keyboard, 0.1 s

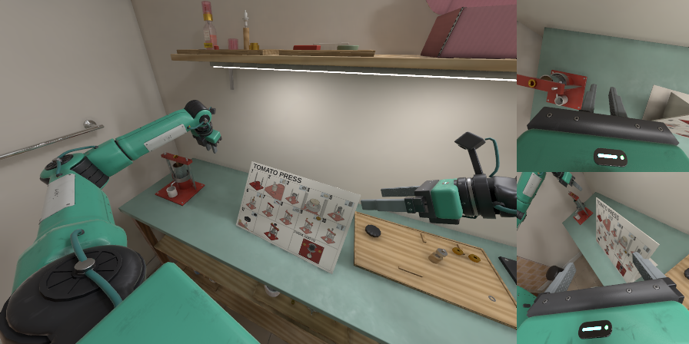R 270 273 279, -60 58 56, 78 25 57, 110. L -212 374 697, -1 90 43, 90 19 -38, 24. Base. Camera 658, 0 58 81, 100 0 0

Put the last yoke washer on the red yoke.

B 9 -30 0.0
